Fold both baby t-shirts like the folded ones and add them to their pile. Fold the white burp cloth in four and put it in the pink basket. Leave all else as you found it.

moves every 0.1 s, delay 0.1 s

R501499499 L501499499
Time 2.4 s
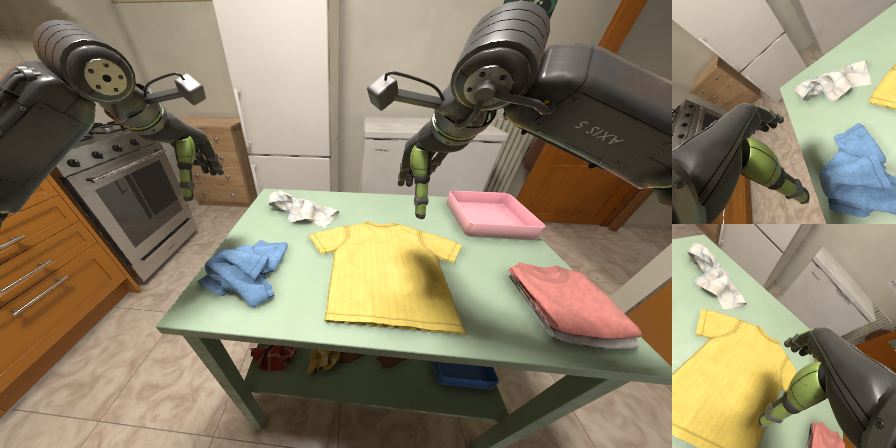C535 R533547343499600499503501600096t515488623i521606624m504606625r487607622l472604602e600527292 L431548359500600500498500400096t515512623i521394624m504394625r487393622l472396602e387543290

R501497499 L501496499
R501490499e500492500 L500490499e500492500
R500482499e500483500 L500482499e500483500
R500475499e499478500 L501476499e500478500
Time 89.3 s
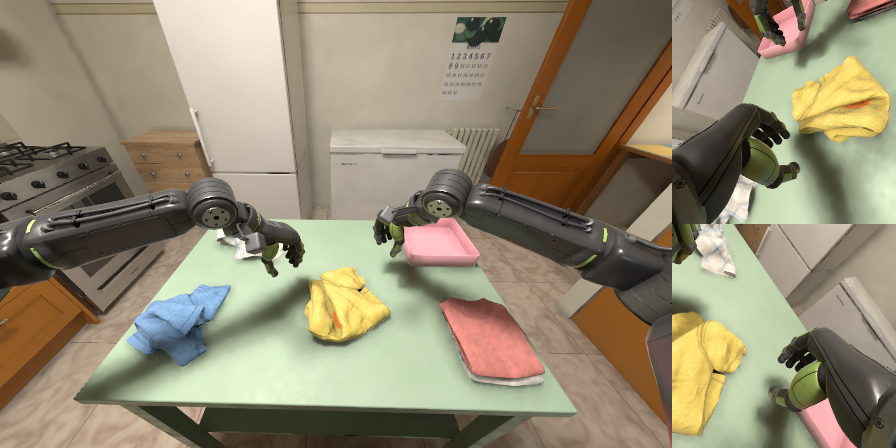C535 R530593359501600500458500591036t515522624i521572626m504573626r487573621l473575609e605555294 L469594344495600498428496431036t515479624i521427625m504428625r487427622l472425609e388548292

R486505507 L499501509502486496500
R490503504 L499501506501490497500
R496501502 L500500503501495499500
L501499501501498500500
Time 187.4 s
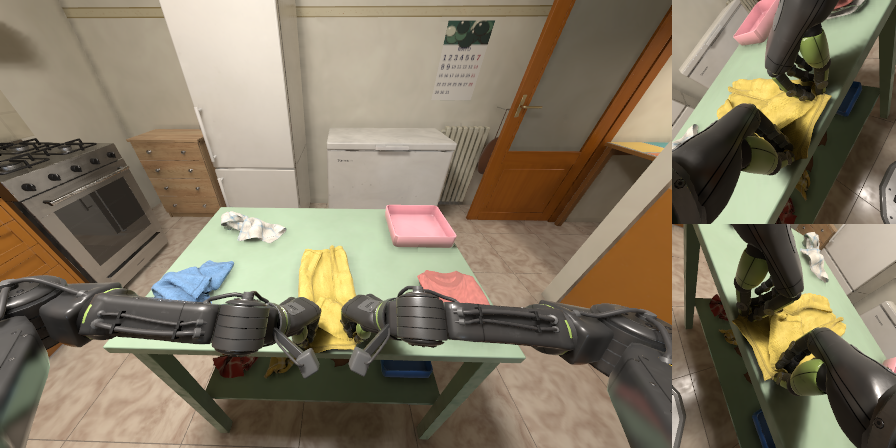C535 R510623318500600501439499579004t515543625i521560625m504562625r488547621l472549609e603580292 L483622316500600501447501416000t513462625i518448626m504448626r488453622l472451609e393569296

Rt502523489i499488496m500494498r500509500l501509500 L499503498
Rt505538479i499479492m500488496r500506500l500506500
Rt506540476i499477490m501487495 Lm502512494
Ri498477490
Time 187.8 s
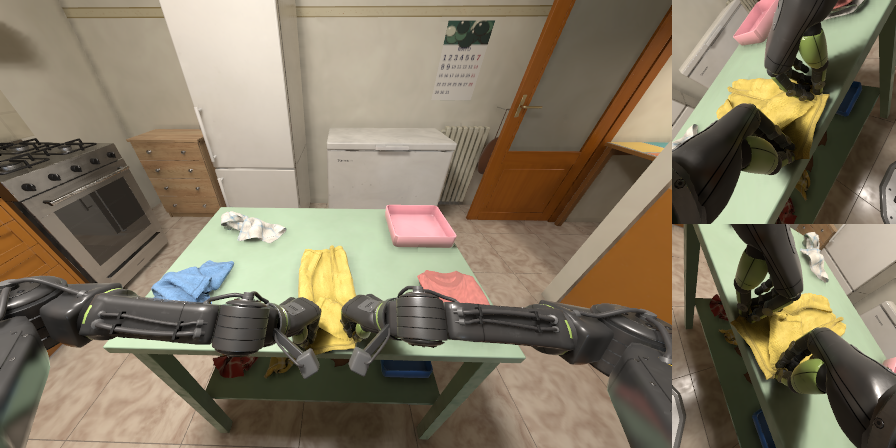C535 R510623318500600501439499579000t515547624i522560625m504561625r488555621l473556609e603580292 L483622316500600501447501416000t514462625i521449626m503449625r488453622l472451609e393569296

hold
hold
Rt505536477
Rm500489495
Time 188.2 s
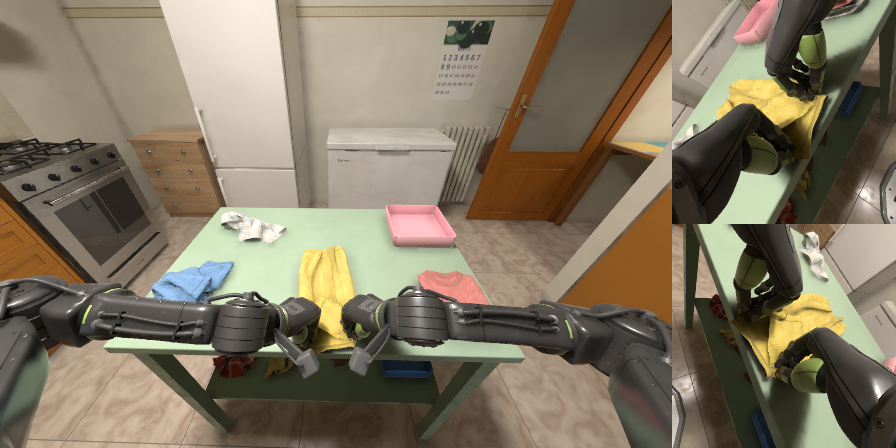C535 R510623318500600501439499579000t516549623i523560625m504560625r487554621l472556609e603580292 L483622316500600501447501415000t515462625i521449626m504449625r488453622l472451609e393569296

L499502498
R500502499 Lt506456475
hold
hold
R500503498
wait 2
R500497499 L499498499
R500492499499499499500 L499492499499501501500
R499484501499499499500 L500485501498501501500m502513493
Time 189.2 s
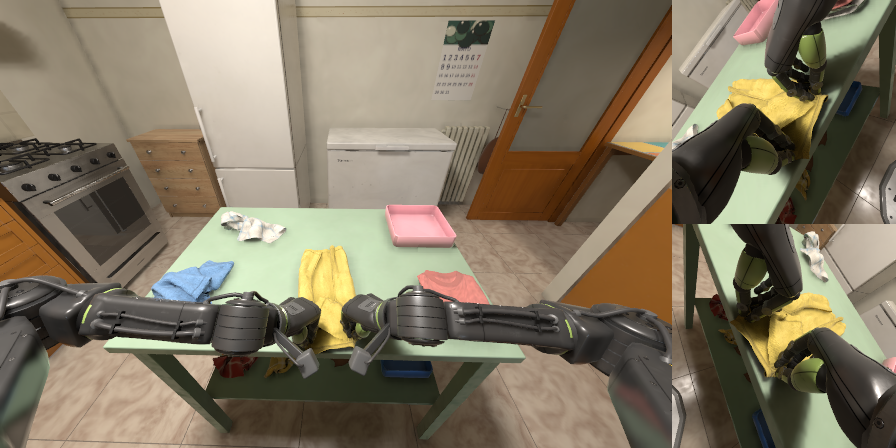C535 R510623318500600500439500579000t516549623i523560625m504560625r487554621l472556609e603579292 L483622316500600500447500415000t515461625i521449626m503448626r488453622l472451609e393568296

R499477503498499499500 L500479504498501501500
R499475506498498499500 L500477506498502501500
R499476508498498499500 L499476508498502501500
R499478511497498499500 L498478510497502501500
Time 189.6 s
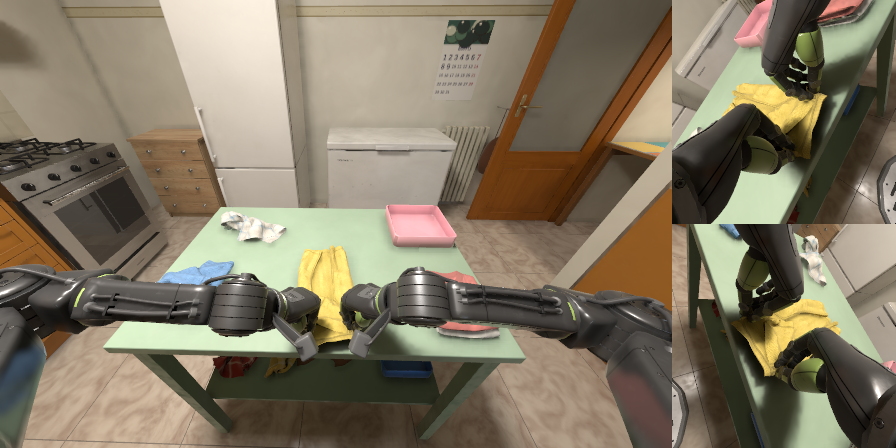C535 R510615319501600498437503578000t516550623i523560625m504560625r487554621l472556609e602574294 L483615318499600497445497417000t515461625i521449626m502450625r488453622l472451609e393563297

R499478513496498500500 L498480513495502500500
R498481516494498500500 L498482516494502499500
R498483518494498501500 L498483518494502498500
R497485519494498501500 L497485519495502498500
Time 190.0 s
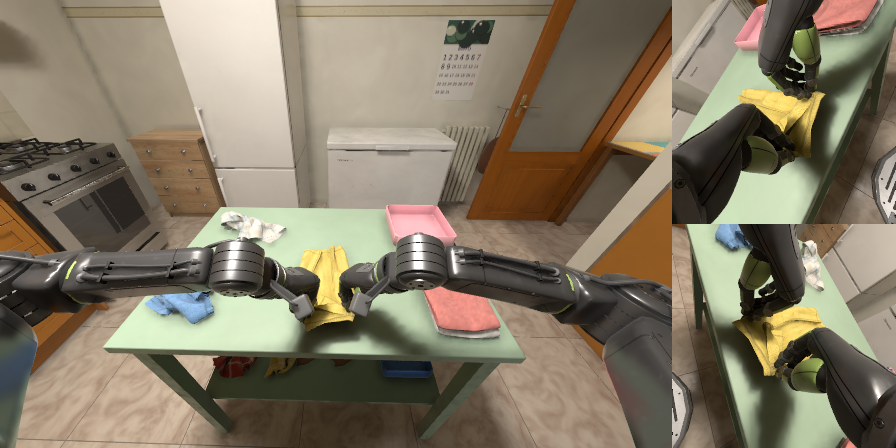C535 R509606325502600491435508575000t516550623i523560625m504560625r487554621l472556609e600569297 L482606323498600491442491419000t515461625i521449626m502450625r488453622l472451609e393558297

R498487520495498501500e495496505 L497487520495502499500e502492501
R498491517496499501500e492493506 L498490517496501499500e503493502
R499494512497500500500 L499493512497501499500
R499496505499500500500 L499497505
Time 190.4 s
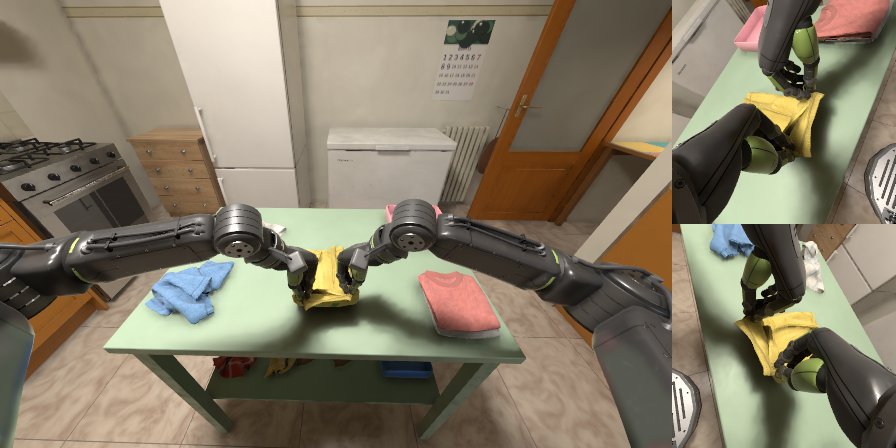C535 R508601333501599483433513573000t516550623i523560625m504560625r487554621l472556609e597566300 L481601331501599483440487421000t515461625i521449626m502450625r488453622l472451609e393555297

hold
hold
hold
hold
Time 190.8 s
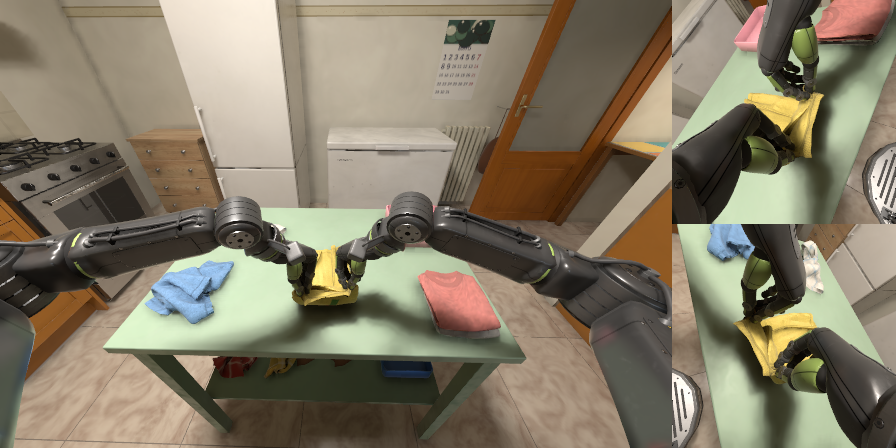C535 R508600334501598482433514573000t516550623i523560625m504560625r487554621l472556609e596565301 L481600333501598482439486422000t515461625i521449626m502450625r488453622l472451609e394554297

hold
Li497527486 B501500500
B509501500
B523501500
B535502499
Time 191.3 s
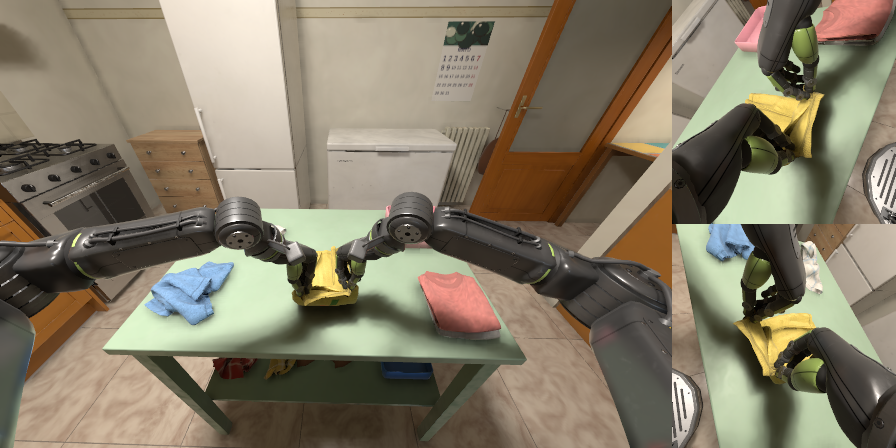C535 R508600335501599483433513573000t516550623i523560625m504560625r487554621l472556609e596565301 L481600333501598482439486422000t515461625i521449626m502450625r488453622l472451609e393555298

B541502499
B539502499
B529502499
B514501500
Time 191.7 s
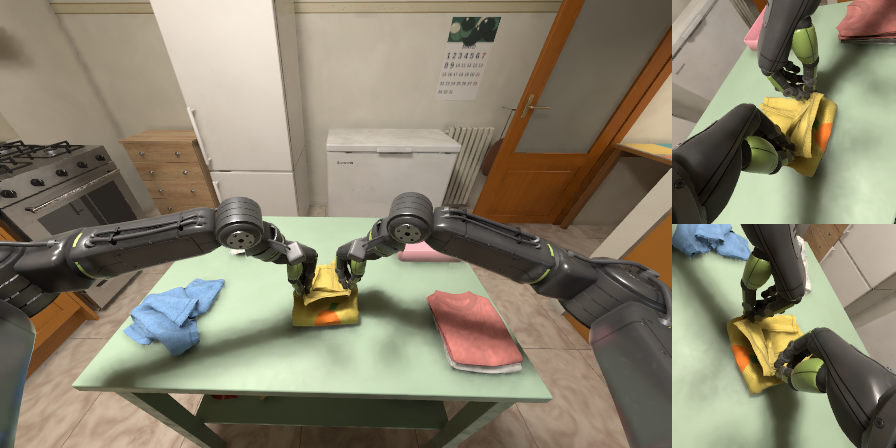C536 R508601334501598482433514573000t516550623i523560625m504560625r487554621l472556609e596565297 L481601332501598481439485422000t515461625i521449626m502450625r488453622l472451609e394554294

hold
hold
R501499499 L501498499
hold
